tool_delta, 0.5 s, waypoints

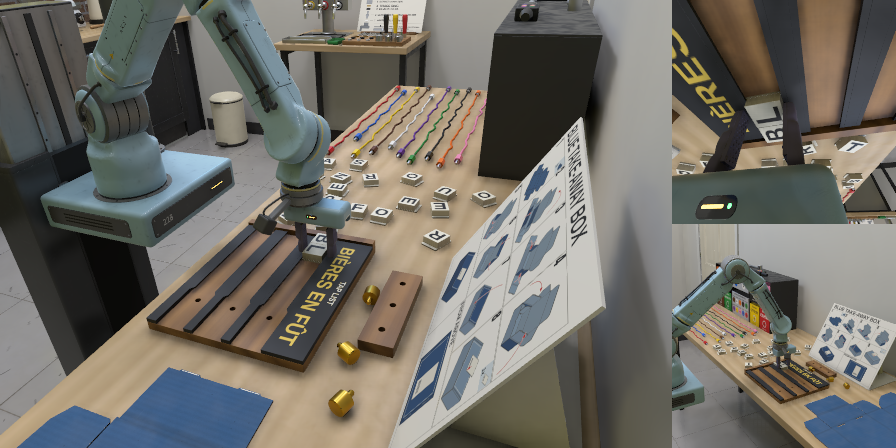R -68 436 700, 0 100 0, -93 0 38, 42. Base. Camera 473, -2 49 87, 100 4 0

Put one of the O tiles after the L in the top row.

R498502487500500505500 B500500500
